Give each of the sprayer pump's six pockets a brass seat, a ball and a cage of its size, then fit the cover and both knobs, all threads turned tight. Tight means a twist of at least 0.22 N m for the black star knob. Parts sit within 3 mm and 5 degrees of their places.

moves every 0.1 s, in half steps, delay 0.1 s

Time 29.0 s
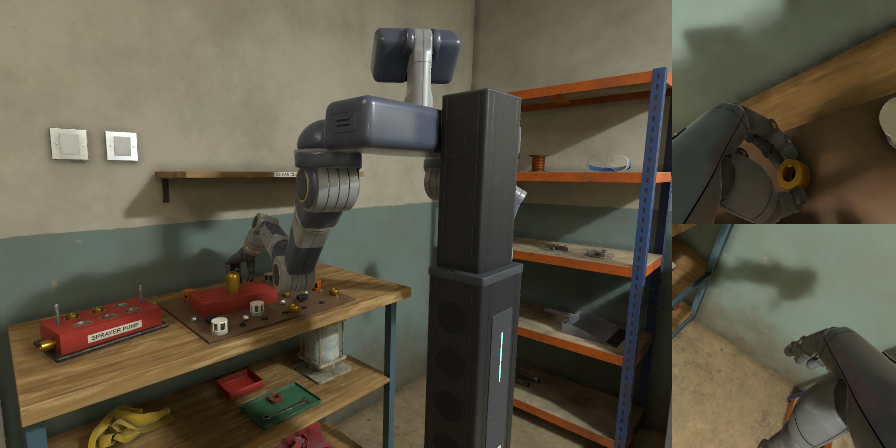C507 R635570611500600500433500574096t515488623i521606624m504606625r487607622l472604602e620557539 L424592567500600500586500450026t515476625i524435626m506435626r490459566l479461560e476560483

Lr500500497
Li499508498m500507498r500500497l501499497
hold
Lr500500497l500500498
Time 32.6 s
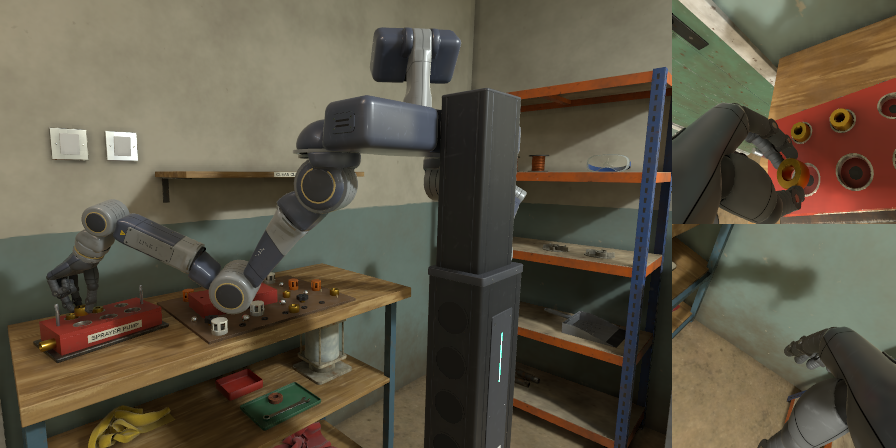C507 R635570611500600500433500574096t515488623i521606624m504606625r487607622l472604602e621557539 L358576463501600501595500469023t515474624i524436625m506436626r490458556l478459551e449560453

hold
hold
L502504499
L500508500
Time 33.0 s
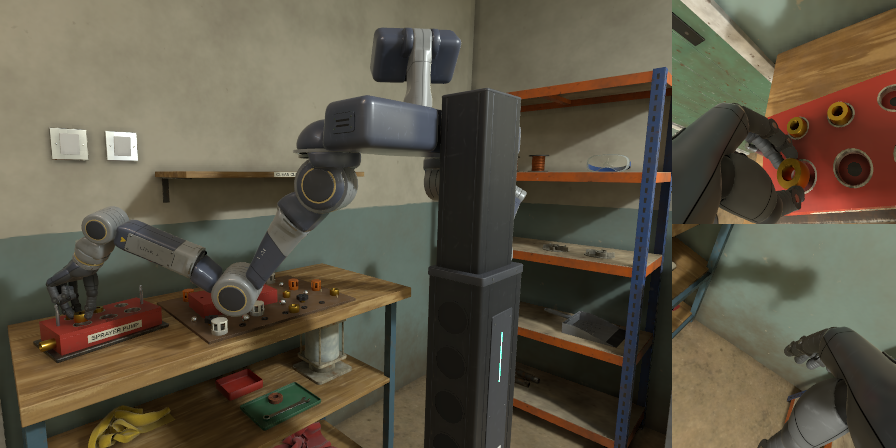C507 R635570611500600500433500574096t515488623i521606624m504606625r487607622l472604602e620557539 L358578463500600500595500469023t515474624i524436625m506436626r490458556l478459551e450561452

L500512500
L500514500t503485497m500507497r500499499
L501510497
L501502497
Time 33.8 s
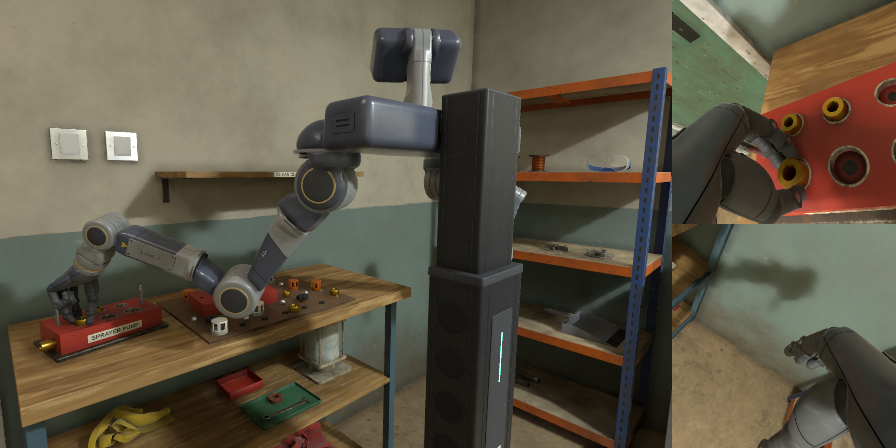C507 R635570611500600500433500574096t515488623i521606624m504606625r487607622l472604602e620557539 L358581463500600500595500469023t516474625i524435626m506436625r490457556l478459551e451562452

Lt500501500i500498500m500499500
L502492499t500502500i500497500m500497500
L512474504t501503500i500496500m500496500
L529458512500504500500t500507500i500492500m500491500r500501502l500501502
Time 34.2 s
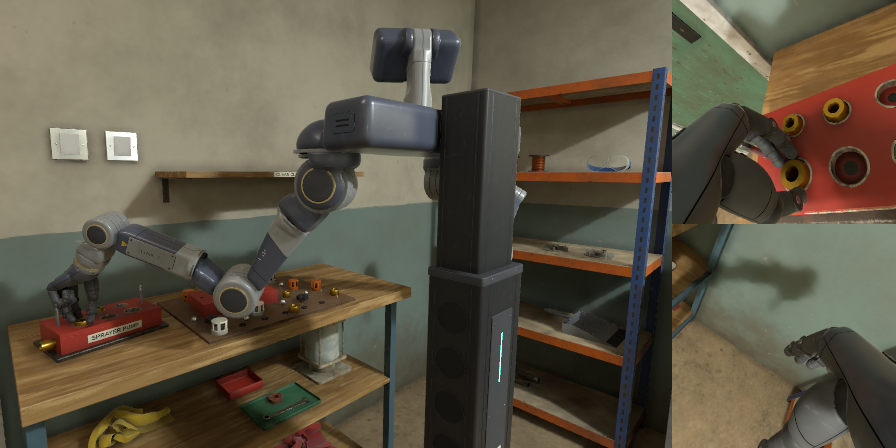C507 R635570611500600500433500574096t515488623i521606624m504606625r487607622l472604602e620557539 L358580463500600500595500469028t516476625i524433626m506434626r490457556l478459551e451562452

L558464526500508500500t500508500i500490500m500489500r500503503l501503503
L585478538500510500500r500502506l501501505
L597494542500512500500r500501504l500501503
L600504543500514500500t500501500l500500502
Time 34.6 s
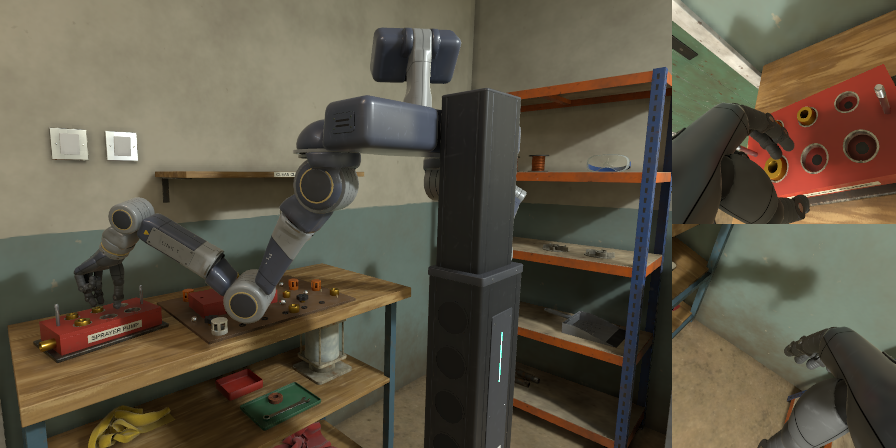C507 R635570611500600500433500574096t515488623i521606624m504606625r487607622l472604602e620557539 L372573470499600500593501464047t516484625i524423626m506423626r490460561l479461555e456565454

L601510545499514498500r500500502l500500502
L601512545501512497500r500500502
L600512543501512497500i499500500r500500502l501500502
L600510543499512498500r500500502l501500502
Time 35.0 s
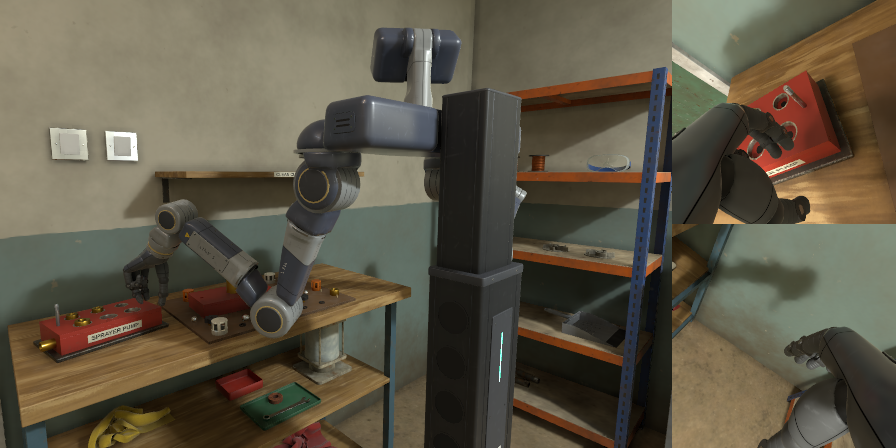C507 R635570611500600500433500574096t515488623i521606624m504606625r487607622l472604602e620557539 L394575480499600500589501455048t515485625i524422626m506422626r490460563l478461558e471573453

L598510544499512498500r500500502
L598510544501514497500r500500502
L598510544502514499500
L598510544502512499500
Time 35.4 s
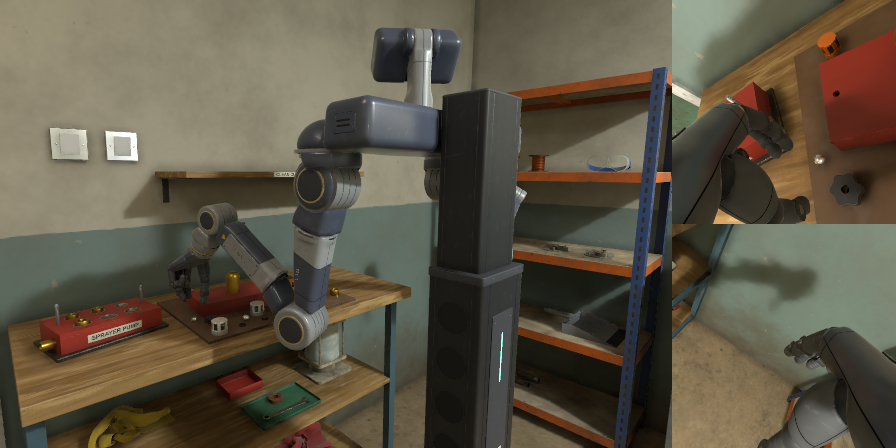C507 R635570611500600500433500574096t515488623i521606624m504606625r487607622l472604602e620557539 L415577489500600500585500447048t515485625i523422626m506422626r490460566l479461559e484578448

L598510544499512498500
L598510544499512498500
L598510544502512499500
L597508542502514499500
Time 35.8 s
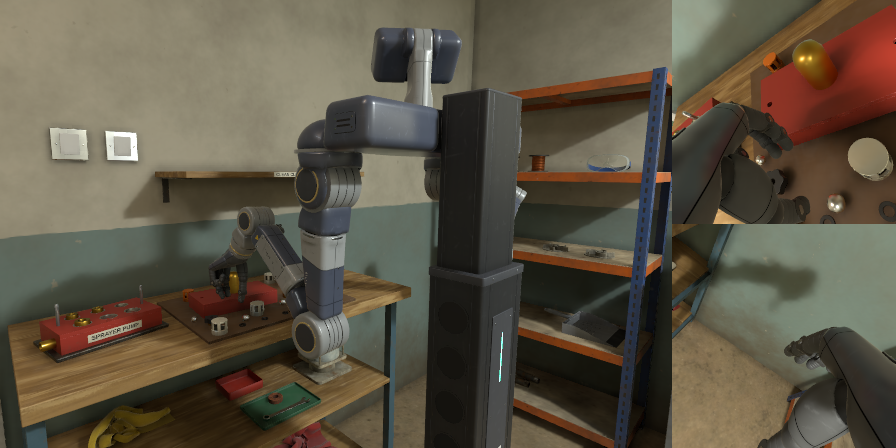C507 R635570611500600500433500574096t515488623i521606624m504606625r487607622l472604602e620557539 L437579500500600500579500439048t515485625i523422626m506422626r490460566l479461559e494580441

L597508542499514498500
L597510542499512498500
L596512543500512500500
L590512540500512500500
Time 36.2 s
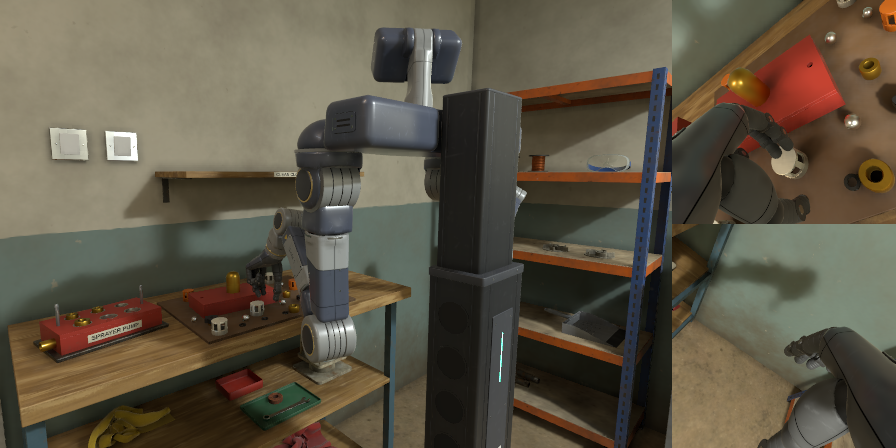C507 R635570611500600500433500574096t515488623i521606624m504606625r487607622l472604602e620557539 L458581509500600500573500432048t515485625i523422626m506422626r490460566l479461559e498580436

L571514531502510499500
L550516521502506499500
L525510509
hold
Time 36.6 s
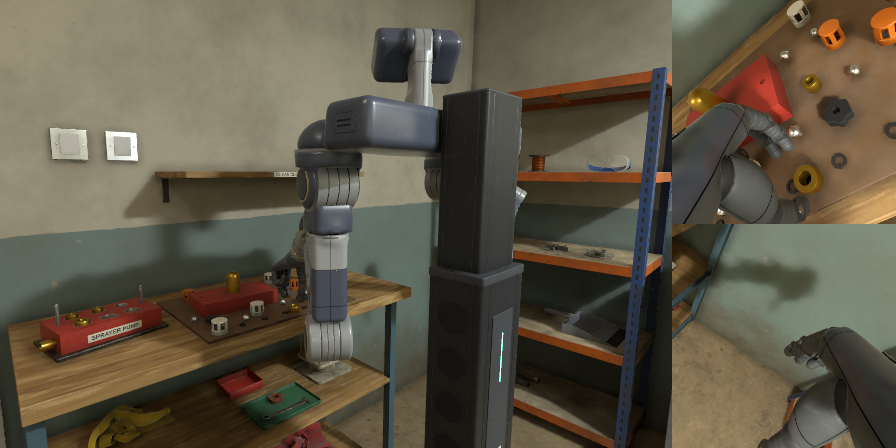C507 R635570611500600500433500574096t515488623i521606624m504606625r487607622l472604602e620557539 L473584516499600500569501428048t515485625i523422626m506422626r490460566l479461559e498580434

hold
hold
hold
L498518496t500495500i500505500m500505500
L498534494t500494500i500506500m500506500
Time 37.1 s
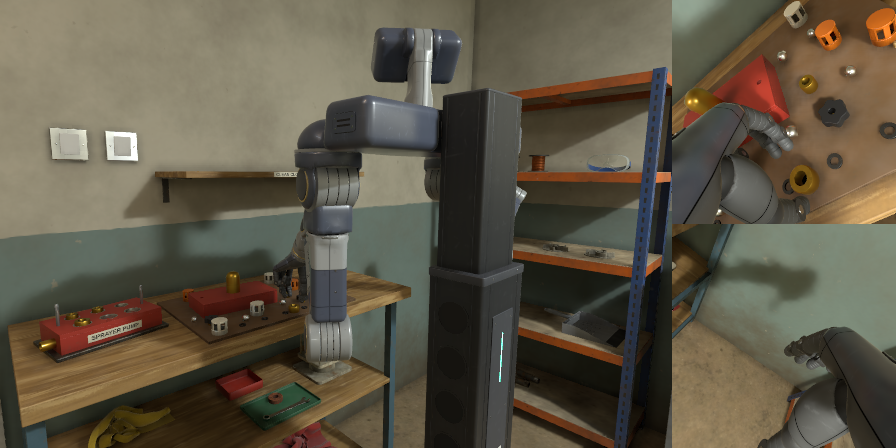C507 R635570611500600500433500574096t515488623i521606624m504606625r487607622l472604602e620557539 L473585516500600500569501428048t515485625i523422626m506422626r490460566l479461559e498580434

L498534494i500506500m500506500
L498524496t499495500i500506500m500506500
L499512498t499495500i500506500m500506500
Lt500495500i500506500m500506500
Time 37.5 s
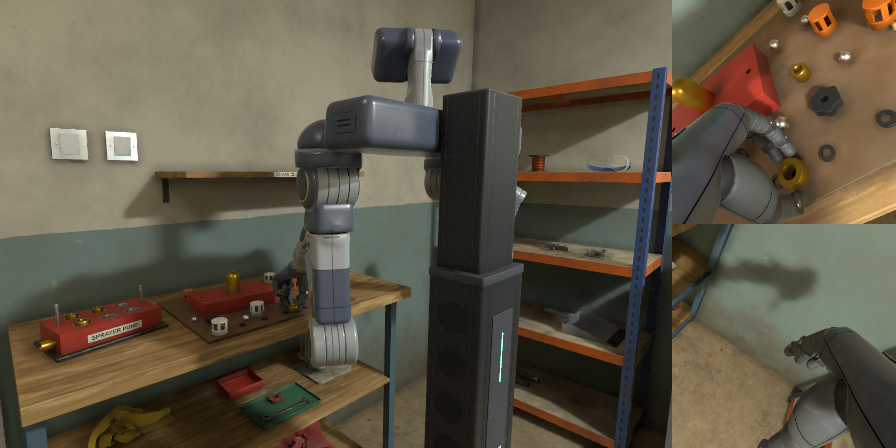C507 R635570611500600500433500574096t515488623i521606624m504606625r487607622l472604602e620557539 L472591515500600500569500428033t515478625i523431626m506431626r490460566l479461559e500580429

L501500497t500494500i500506500m500506500
Lt500497500m500506500
Lt500496499i500503499m500502499
Lt501490497i500505498m500503497r500500499l500500499
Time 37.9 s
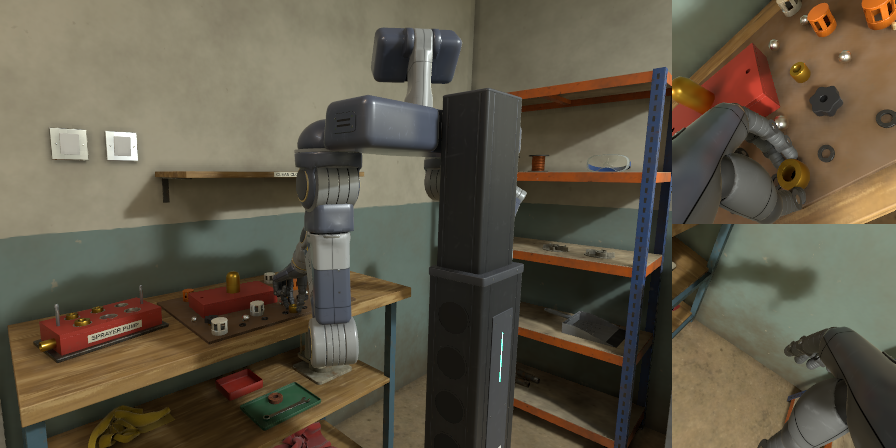C507 R635570611500600500433500574096t515488623i521606624m504606625r487607622l472604602e620557539 L472592515500600500569501428025t515476625i524435626m506436626r490460566l479461559e500579429

Lt502484496i499506498m500505497r500500497l500500497
Lt502483496i499508498m500507498l501500497
L497494497m499507498r500500497
L484476492500498500500r500500497l501499498
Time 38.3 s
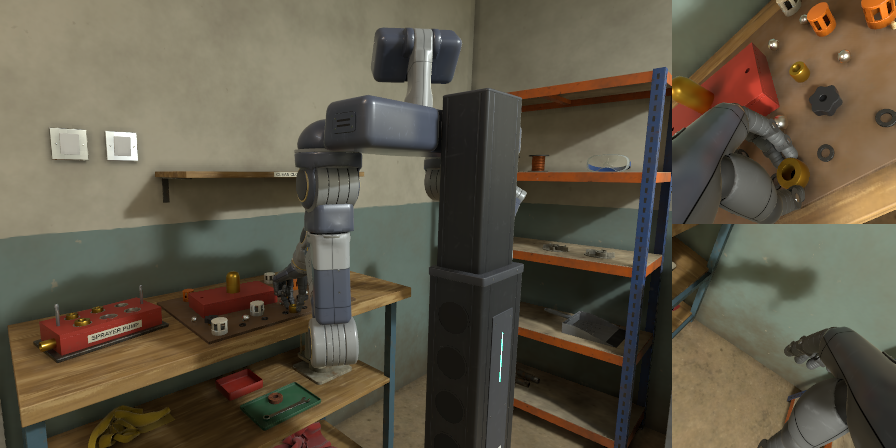C507 R635570611500600500433500574096t515488623i521606624m504606625r487607622l472604602e620557539 L472592515500600500569500428023t515474624i524435626m507436625r490460563l479461557e501579429

L466458486500496500500t501485496l500500498
L442450476500490500500i498509497m500507497r500500497l500500498
L421452466500486500500l500500498
L408460460500484500500t502485496r500499497l500499498
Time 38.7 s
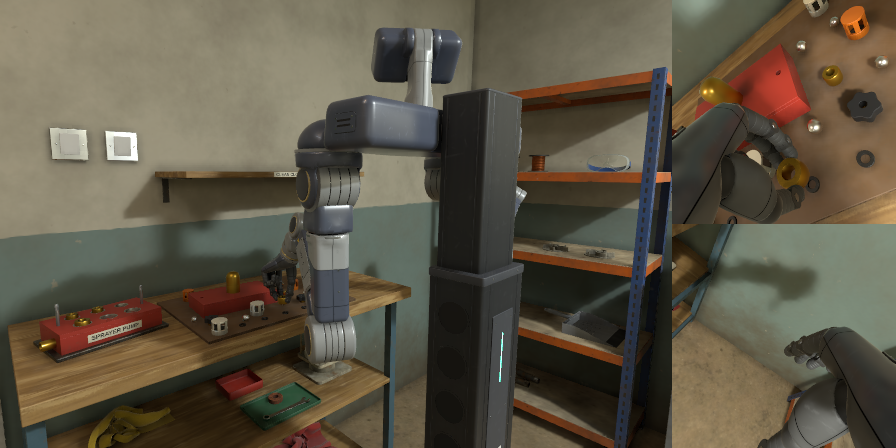C507 R635570611500600500433500574096t515488623i521606624m504606625r487607622l472604602e620557539 L463583512500600500573500431023t515474624i524435626m506436625r490460560l479461554e499580433

L403470458500484500500
L401478459500484500500
L399484460500484500500r500499498l500499499
L398490458500484500500
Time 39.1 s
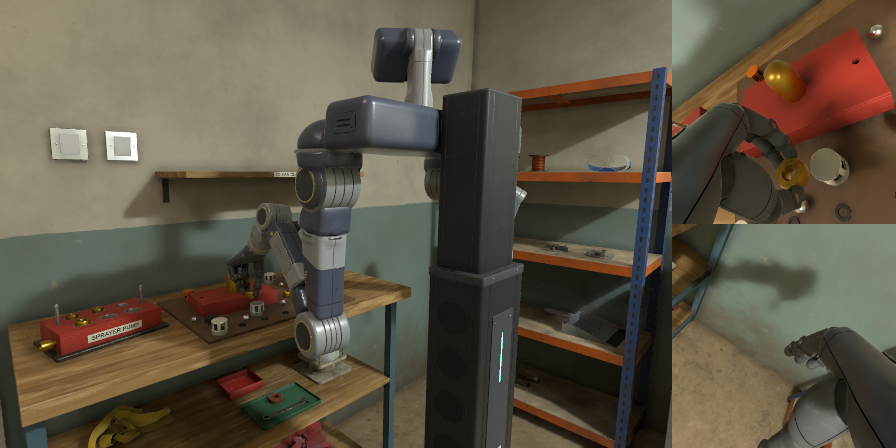C507 R635570611500600500433500574096t515488623i521606624m504606625r487607622l472604602e620557539 L442577504500600500580500440023t515474624i524435625m506436625r490459558l479460552e495580441

L400492457500484500500
L400494457500484500500r499498499l500499499
L400496457501484502500
L399498460501484502500
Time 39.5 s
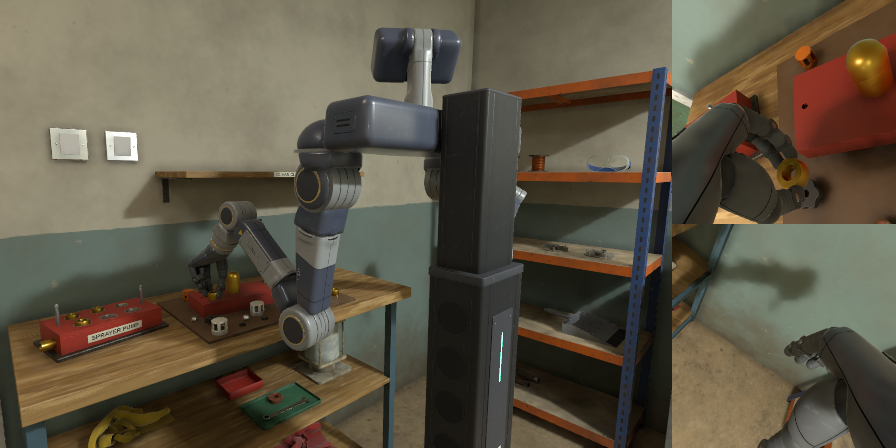C507 R635570611500600500433500574096t515488623i521606624m504606625r487607622l472604602e620557539 L419576495501600500587499450023t515474624i524435625m506436625r490457556l478458551e487578448

L399498460501484502500
L398498458501484502500
L400498457501484502500
L400498457498484501500
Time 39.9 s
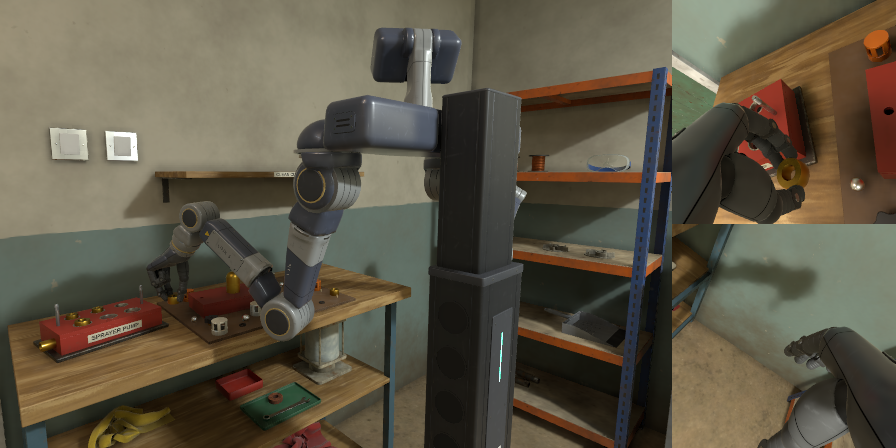C507 R635570611500600500433500574096t515488623i521606624m504606625r487607622l472604602e620557539 L397576486500600500592500461023t515474624i524435625m506436625r490457556l478458551e476575453

L400498457498484501500
L401500461501484502500
L407504463501484502500
L427508470501488502500
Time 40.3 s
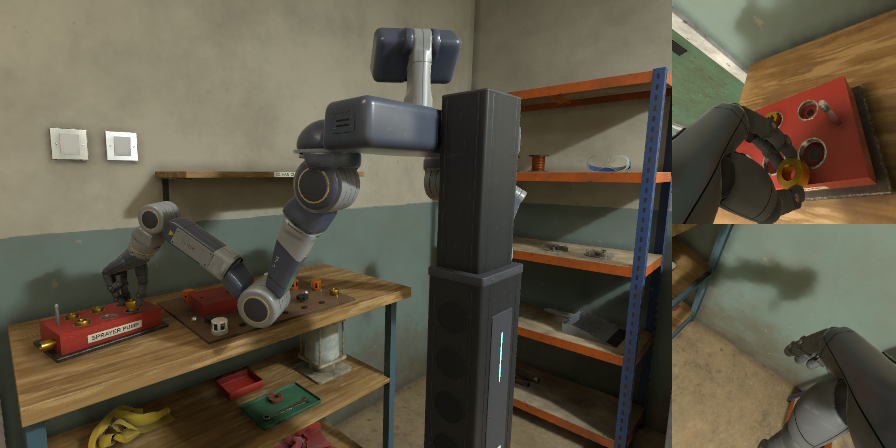C507 R635570611500600500433500574096t515488623i521606624m504606625r487607622l472604602e620557539 L376576478501600500596499472023t515474624i524435625m506436625r490457556l478458551e463569456

L450510478499492503500
L476506488
L494500496
hold
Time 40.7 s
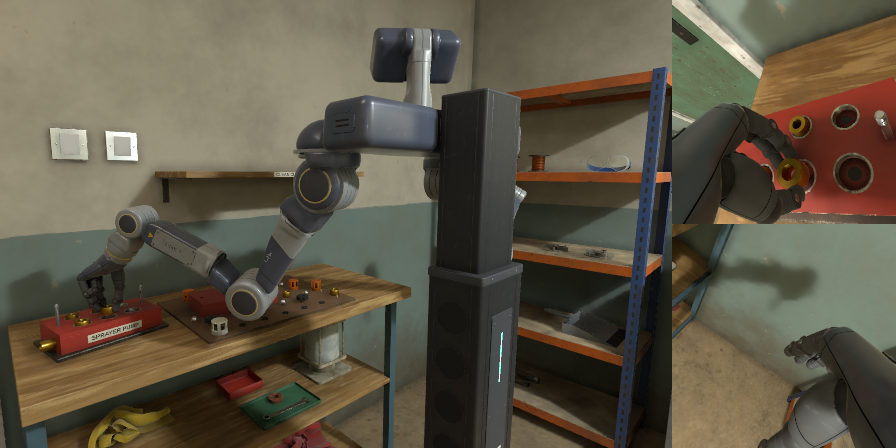C507 R635570611500600500433500574096t515488623i521606624m504606625r487607622l472604602e620557539 L366578474500600500597500477023t515474624i524435625m506436625r490457556l478458551e457565456

hold
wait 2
L500500500
hold
hold
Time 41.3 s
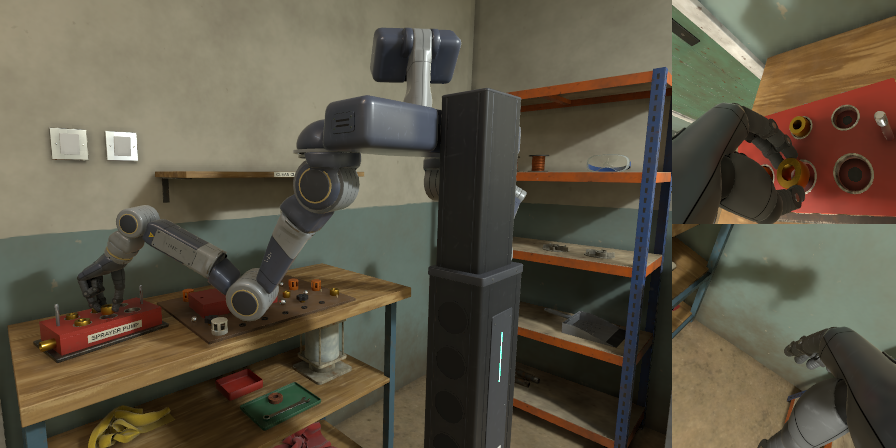C507 R635570611500600500433500574096t515488623i521606624m504606625r487607622l472604602e620557539 L366578474500600500597500477023t515474625i524435625m506436625r490457556l478458551e457565456

hold
L501504497
L501510497
L501514497
L499514498
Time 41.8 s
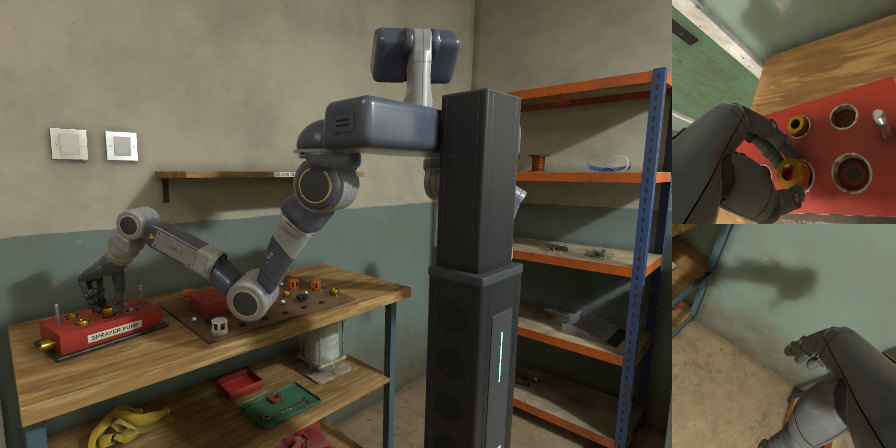C507 R635570611500600500433500574096t515488623i521606624m504606625r487607622l472604602e620557539 L366579474500600500597500477023t515474625i524435625m506436625r490457556l478458551e458565456

hold
L501502497
hold
hold
Lt501488497i499507498m500504498
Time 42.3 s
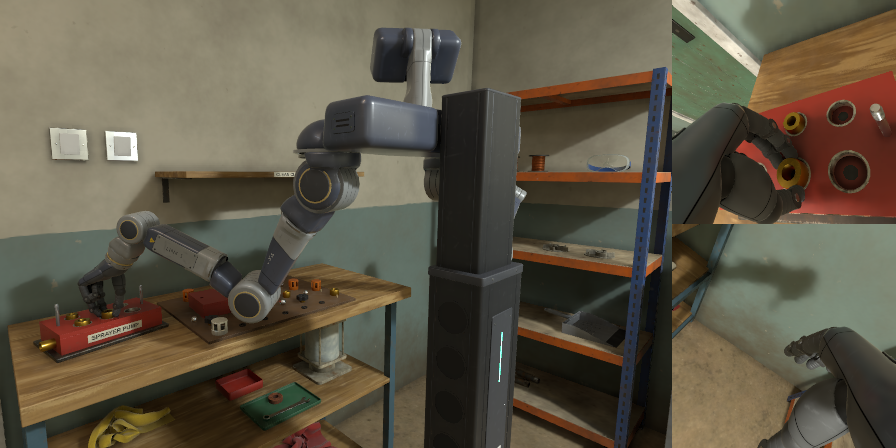C507 R635570611500600500433500574096t515488623i521606624m504606625r487607622l472604602e620557539 L366581474500600500597500477023t515474625i524435625m506436625r490457556l478458551e458566456

L499498498t500496499i500502499m500501499
L499496498t500501500i500499500m500499500
L502492499t500502500i500498500m500498500
L512474504t500503500i500497500m500497500
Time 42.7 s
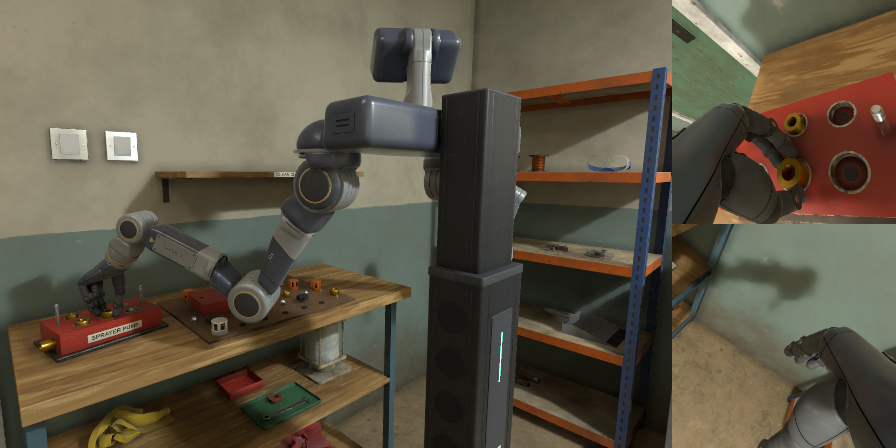C507 R635570611500600500433500574096t515488623i521606624m504606625r487607622l472604602e620557539 L366581474500600500597500477026t515475625i524434625m506435625r490457556l478458551e458566456

L529454512502504499500t500504500i500496500m500496500
L556456526502508499500t500506500i500492500m500492500r500502504l501502503
L580470541500512500500t500504500m500493500r500501504l500501503
L592486549500514500500r500502507l500501504
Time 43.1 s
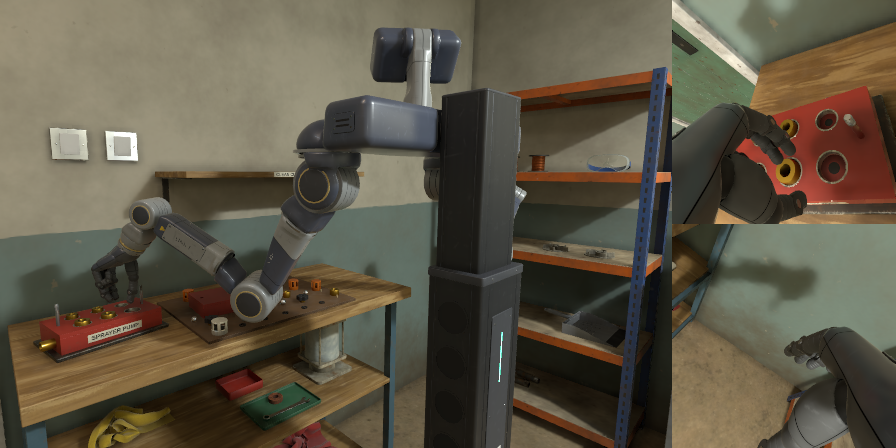C507 R635570611500600500433500574096t515488623i521606624m504606625r487607622l472604602e620557539 L375573479500600500596500473038t515480625i524427626m506428625r490458558l478459553e459566457

L597496551499516498500r500500504
L599500550499516498500r500500503l501502504
L596500549499514498500r500500502
L596500549502514499500r500500502l501501503
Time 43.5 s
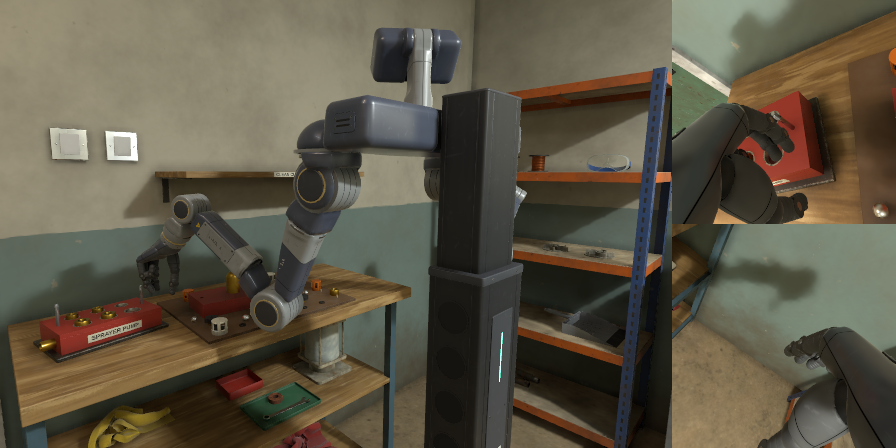C507 R635570611500600500433500574096t515488623i521606624m504606625r487607622l472604602e620557539 L396571490499600500593501463042t515482625i524425625m506425625r490459563l478461557e470572457

L597500551502514499500r500500502
L597502551499516498500
L594502550499516498500r500501501l500500501
L595502551501514497500
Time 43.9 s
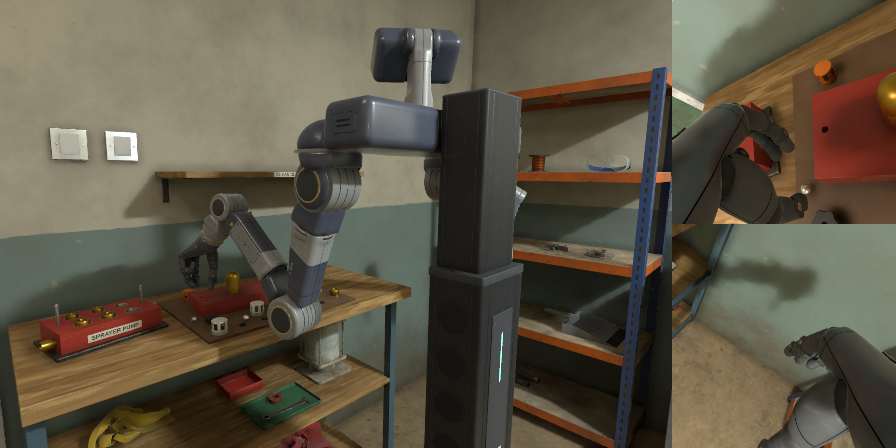C507 R635570611500600500433500574096t515488623i521606624m504606625r487607622l472604602e620557539 L417571502499600500588500452042t515482625i524425625m506425625r490459565l479461559e480575455

L594502554502514499500
L590504556500516500500
L588506561499516498500
L583510565499516498500
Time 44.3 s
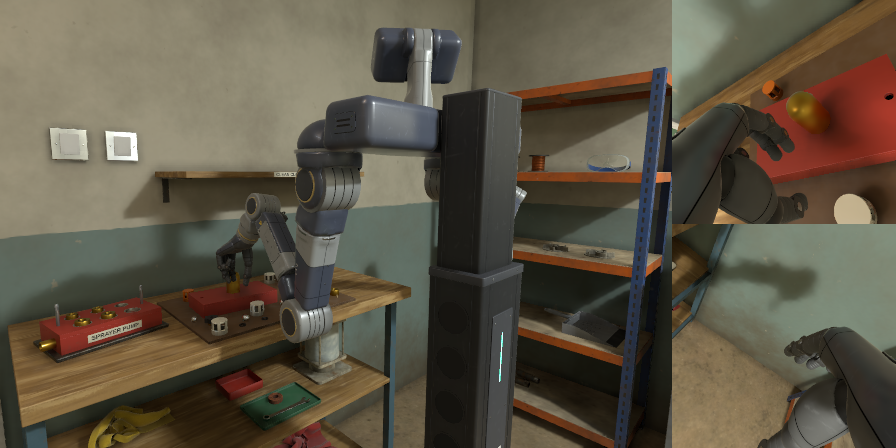C507 R635570611500600500433500574096t515488623i521606624m504606625r487607622l472604602e620557539 L437572514499600500582500443042t515482625i524425625m506425625r490460566l478461560e486577453

L579514569502516499500
L571520577502514499500
L562524582502514499500
L552530584500516500500
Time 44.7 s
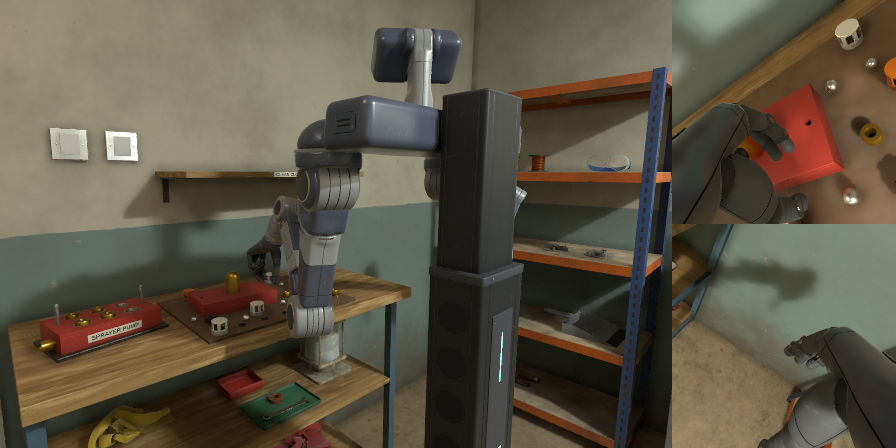C507 R635570611500600500433500574096t515488623i521606624m504606625r487607622l472604602e620557539 L454576531500600500575500434042t515482625i524425625m506425625r490460566l478461560e488577456

L543532582500514500500
L531532563502510499500
L519528542502508499500
L510516520
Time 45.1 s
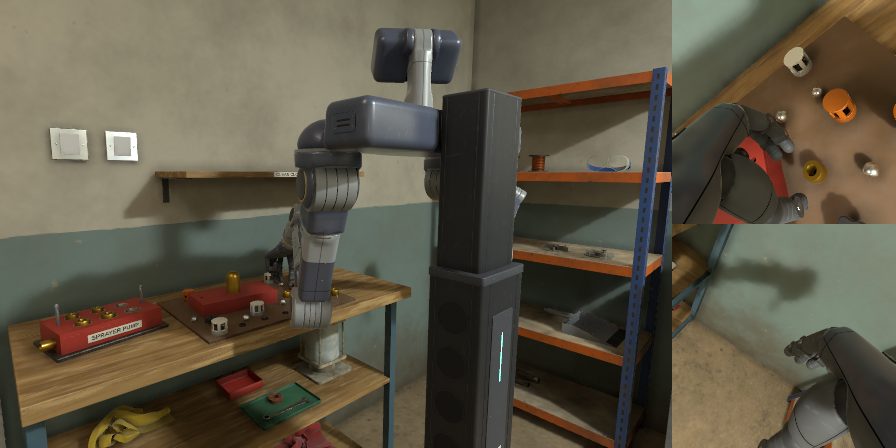C507 R635570611500600500433500574096t515488623i521606624m504606625r487607622l472604602e620557539 L462583547500600499569500427042t515482625i524425625m506425625r490460566l478461560e487575462

hold
hold
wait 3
L498498496
hold
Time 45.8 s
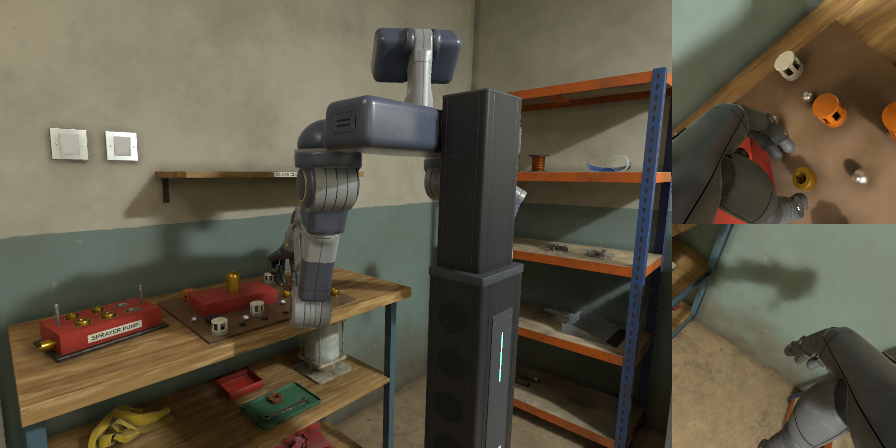C507 R635570611500600500433500574096t515488623i521606624m504606625r487607622l472604602e620557539 L463584548500600500568500427042t515482625i524425625m506425625r490460566l478461560e488575463

L498498496
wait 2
L501516497t500495500i500505500m500504500
L501534497t500494500m500505500
L501534497i500505500m500505500
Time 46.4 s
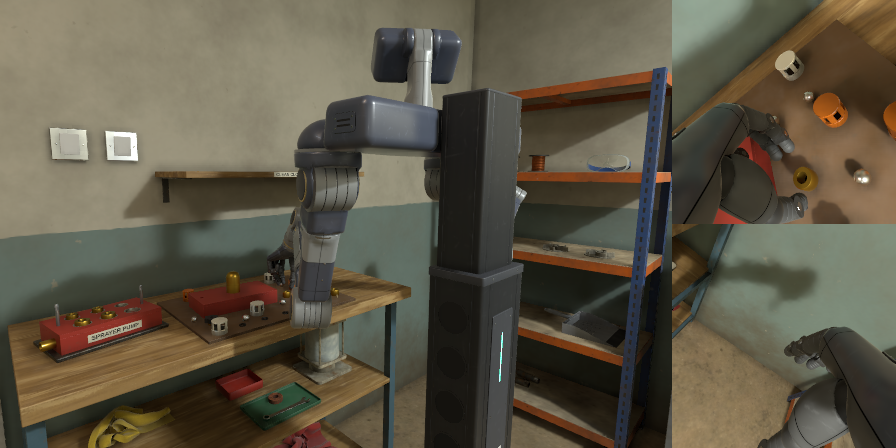C507 R635570611500600500433500574096t515488623i521606624m504606625r487607622l472604602e620557539 L463586548500600500568500427040t515481625i524426625m506426625r490460566l478461560e488575462

L499524498t500495500i500506500m500505500
L499512498t500495500i500505500m500505500
Lt500495500i500506500m500505500
Lt500495500i500506500m500505500
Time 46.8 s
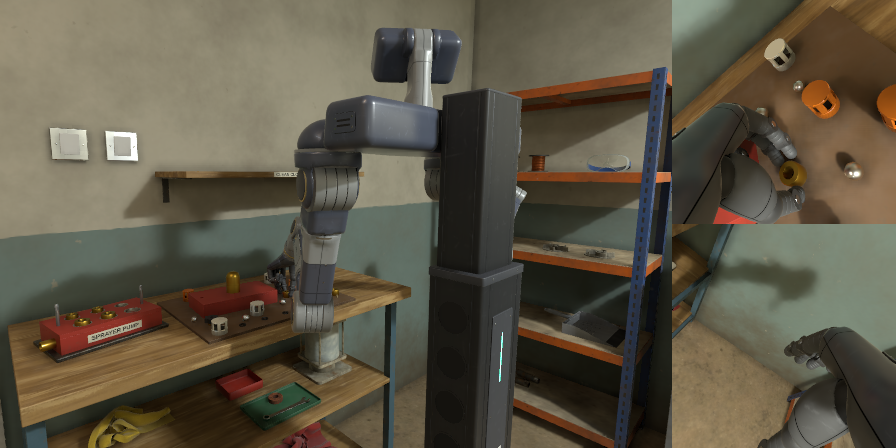C507 R635570611500600500433500574096t515488623i521606624m504606625r487607622l472604602e620557539 L463591548500600500568500427026t515474625i524434626m506433625r490460566l478461560e489576459

Lt500495500i500506500m500505500
Lt500500499i499501500m500505500
Lt501495499i499503499m500501499
L501500497t501489497i499505498m500502498r500500498l501500498
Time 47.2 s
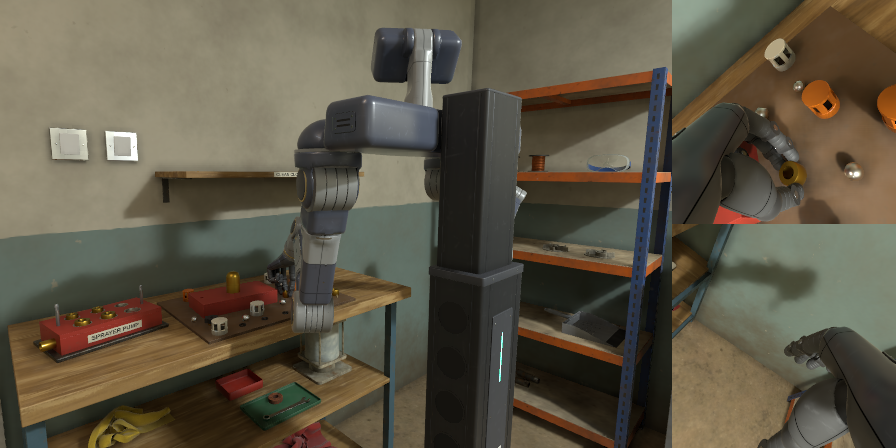C507 R635570611500600500433500574096t515488623i521606624m504606625r487607622l472604602e620557539 L463591548500600500568500427019t515472625i524438626m506438626r490460566l478461560e489576459

Lt501486497i499506498m500503498r500500497
Lt501488497r500500497l501500497
Lr500500497
L498486494t502488497i499507498m500505498r500500497l501500497
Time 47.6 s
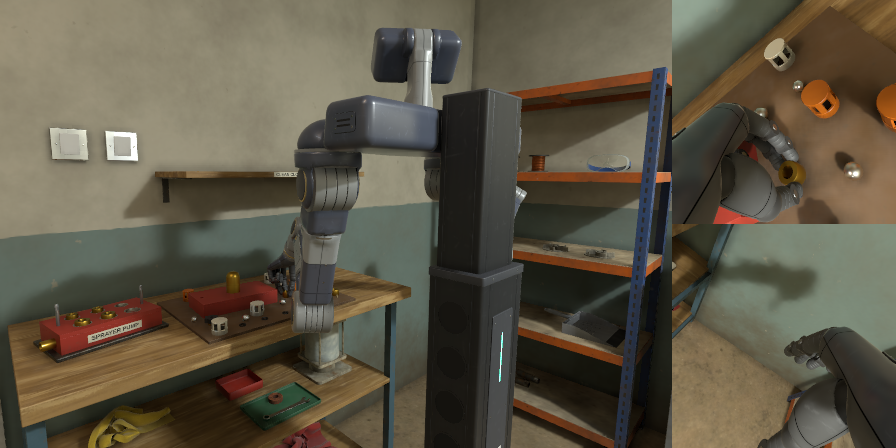C507 R635570611500600500433500574096t515488623i521606624m504606625r487607622l472604602e620557539 L463592548500600500568500427018t514470624i524438626m506437625r490460563l479461557e489576459

L494462490r500500497
L480440478502498499500r500500497l500500498
L466432460500494500500r500499497l500500498
L452438442500492500500t502486496i498508498m500506498l500499498
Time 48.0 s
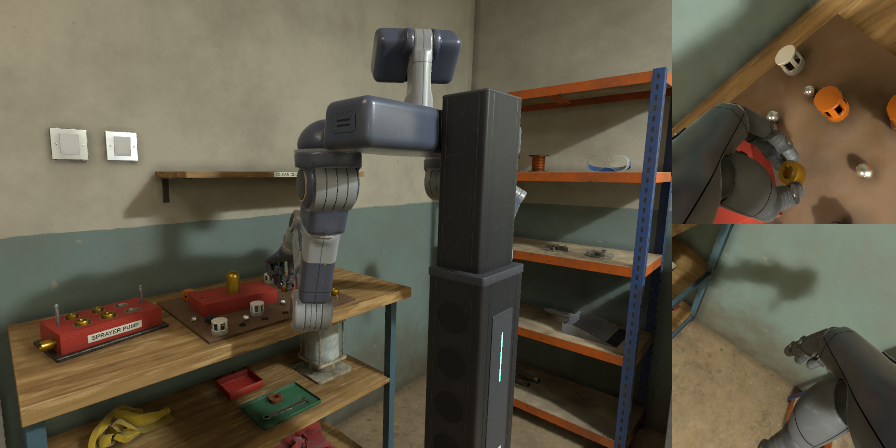C507 R635570611500600500433500574096t515488623i521606624m504606625r487607622l472604602e620557539 L461584546500600500568500427017t514470625i524438626m506438625r490460560l479461554e488575461

L440452429500492500500t502485496r500499498
L434464424500492500500r500499498l500499499
L431472423500492500500l500499499
L429478423500492500500i499509497r500499499
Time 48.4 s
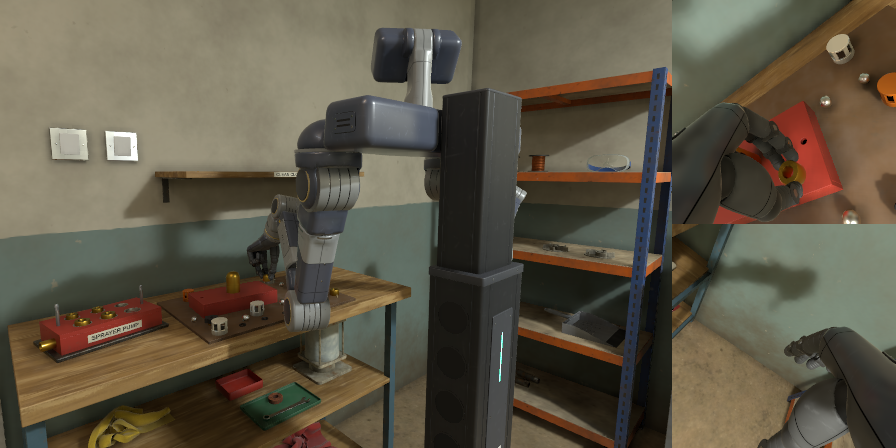C507 R635570611500600500433500574096t515488623i521606624m504606625r487607622l472604602e620557539 L449574532500600501573501431017t514470624i524438626m506438625r490459557l479460552e485575459

L428482426500492500500
L424486427498490501500r499498499l500499499
L421490431498490501500
L419496434500492500500
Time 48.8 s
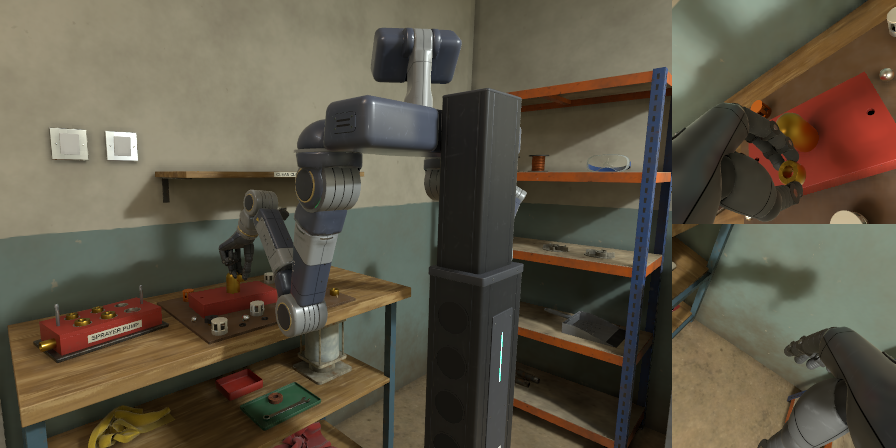C507 R635570611500600500433500574096t515488623i521606624m504606625r487607622l472604602e620557539 L433570516500600500577500436017t514470625i524438626m506438625r490458556l478459551e482576457

L417500435500492500500
L415502436500490500500
L414506438500490500500
L413510441500490500500
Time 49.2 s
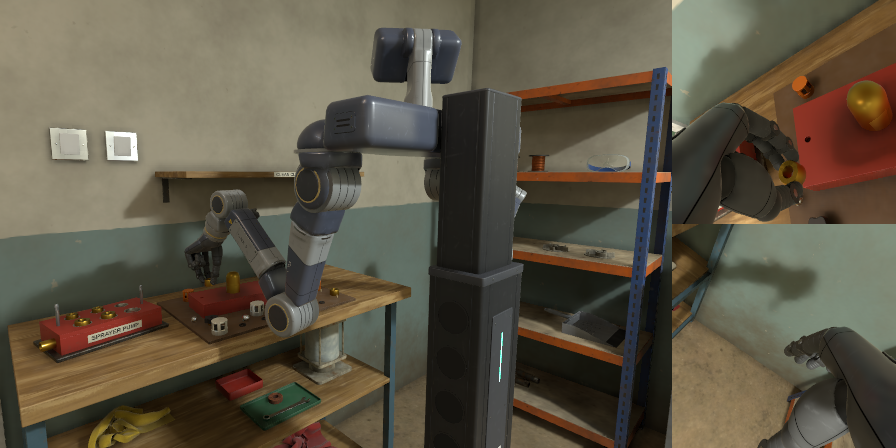C507 R635570611500600500433500574096t515488623i521606624m504606625r487607622l472604602e620557539 L415570503500600500581500441017t514470625i524438626m506438625r490457556l478458551e477575456

L412510444501492502500
L411510448501492502500
L409512453500490500500
L405512464500490500500
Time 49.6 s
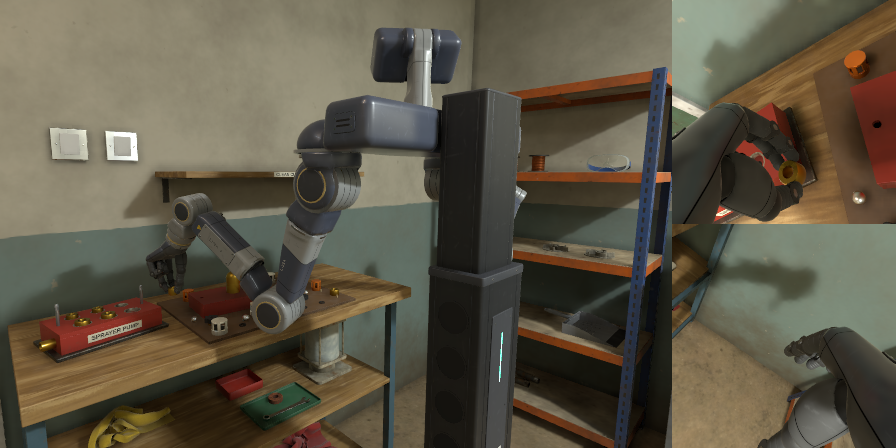C507 R635570611500600500433500574096t515488623i521606624m504606625r487607622l472604602e620557539 L396572491500600500585500447017t514470625i524438626m506438625r490457556l478458551e470572456

L401512476501490502500
L404510499499490503500
L412508528499490503500t503485495
L431510542501492502500
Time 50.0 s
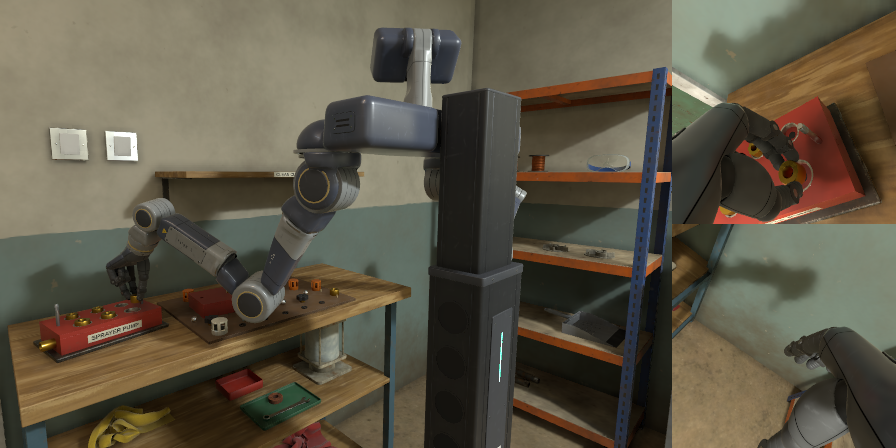C507 R635570611500600500433500574096t515488623i521606624m504606625r487607622l472604602e620557539 L375575486501600500588499453017t514470625i524438626m506438625r490457556l478458551e459565458

L451514538501494502500
L473512524
L491504510
L499500503
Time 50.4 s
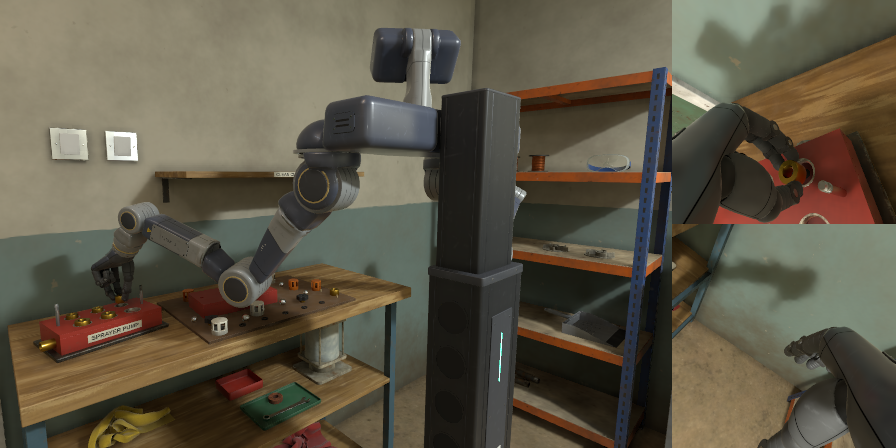C507 R635570611500600500433500574096t515488623i521606624m504606625r487607622l472604602e620557539 L363578494501600500590499457017t515470624i524438626m506438625r490457556l478458551e452559461

hold
hold
hold
hold
hold
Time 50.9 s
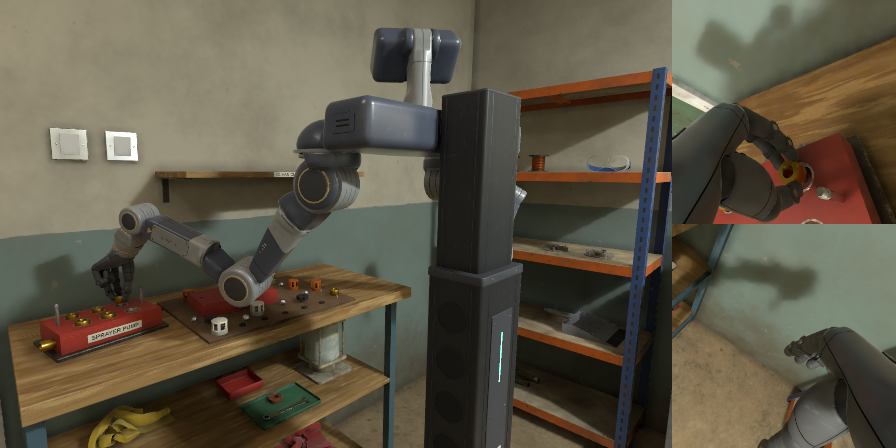C507 R635570611500600500433500574096t515488623i521606624m504606625r487607622l472604602e621557539 L363578494500600500590500457017t515470624i524438626m506438625r490457556l478458551e452559461

hold
L504504498
L504508498
L503512497
L501514497
L501510497
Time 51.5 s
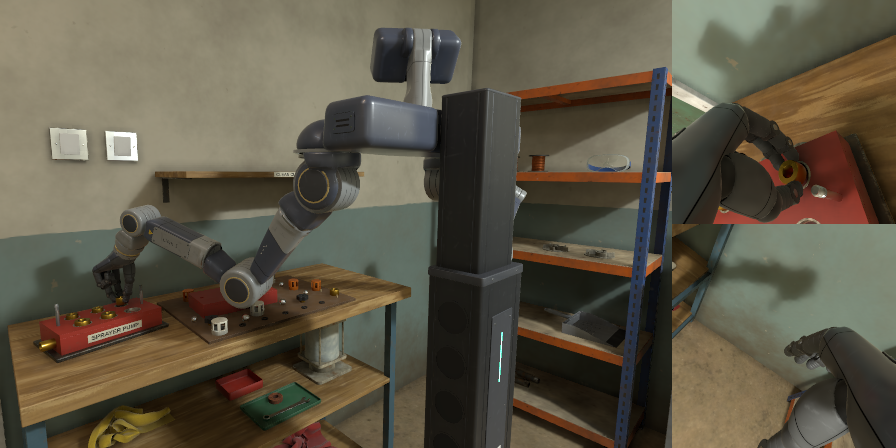C507 R635570611500600500433500574096t515488623i521606624m504606625r487607622l472604602e621557539 L363579494500600500590500457017t515470624i524438626m506438625r490457556l478458551e453560461

hold
L501502497
hold
Lt502490498i499507498m499505498
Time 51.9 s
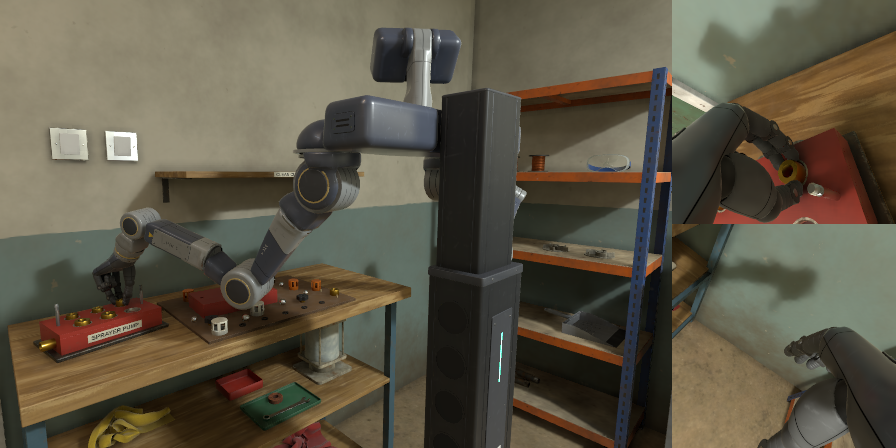C507 R635570611500600500433500574096t515488623i521606624m504606625r487607622l472604602e620557539 L363581494500600500590500457017t515469624i524438626m506437625r490457556l478458551e453560461

L501500497t501497499i499502499m500502499
L501498497t500501500i500499500m500499500
L501496497t500502500i500498500m501498500
L501490497t500503500i500497500m500497500
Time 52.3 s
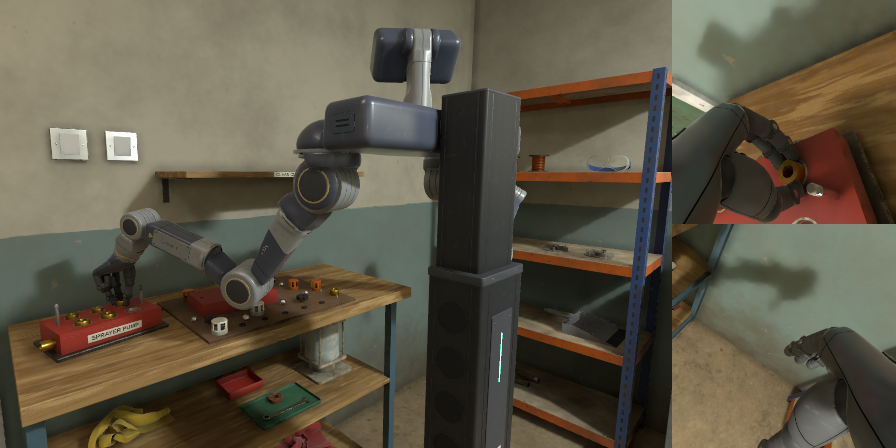C507 R635570611500600500433500574096t515488623i521606624m504606625r487607622l472604602e621557539 L363581494500600500590500457019t515470624i524437626m506436625r490457556l478458551e453560461

L504468498t500504500i500496500m500496500
L511444500t500511500i500488500m500489500r500502504l500501504
L533428501t500511500i499488500m500489500r500501503l500501503
L557426502r500502507l501502506
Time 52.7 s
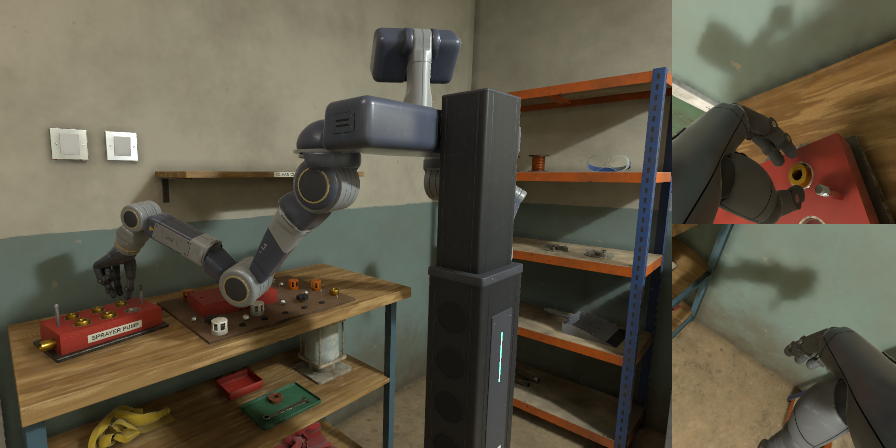C507 R635570611500600500433500574096t515488623i521606624m504606625r487607622l472604602e621557539 L364574495500600500590500457031t515476624i525430626m506430625r490457557l478459552e452559462

L582446505500504500500r500501504l501501503
L600472506r500500504l500500503
L609492511499504498500r500500502l500500502
L609500513499504498500r500500502
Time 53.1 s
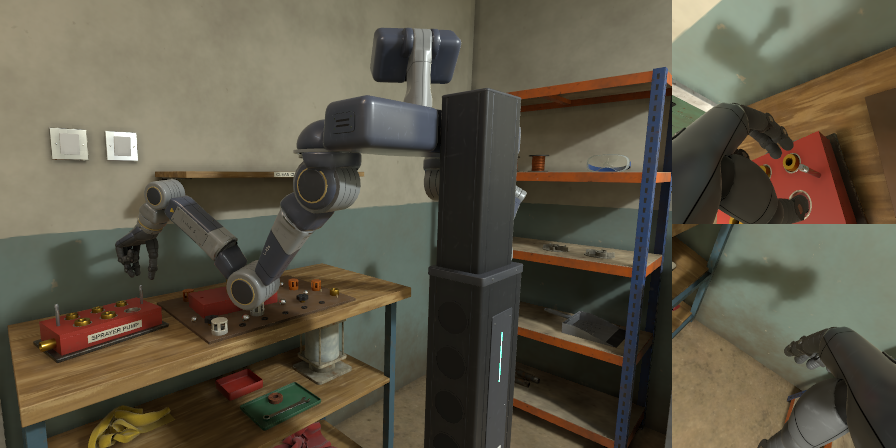C507 R635570611500600500433500574096t515488623i521606624m504606625r487607622l472604602e621557539 L380563496499600500590501456047t515484624i524422626m506423625r490459563l478460557e458563463

L607506518499504498500r500500502
L606510525499504498500l501500501
L603512533501504497500r500501501
L600514538501504497500
